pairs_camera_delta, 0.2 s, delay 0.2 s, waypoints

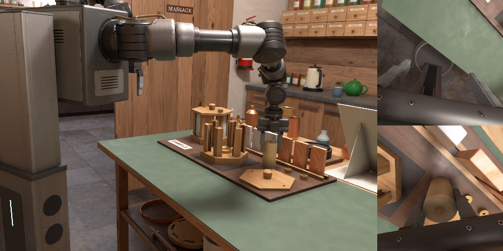R 308 88 1269, -3 97 23, 100 4 -4, 49. L -239 -135 1306, -3 97 23, 85 15 -50, 110. Base. Camera 1252, 3 -97 -23

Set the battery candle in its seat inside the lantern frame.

R: position x=-2 y=-82 z=-17 rotation rx=+0.1 ry=+0.0 rz=+0.2 grip=-10 | L: position x=+0 y=+0 z=+0 | base forward=+0 left=+0 turn_left=+0.0
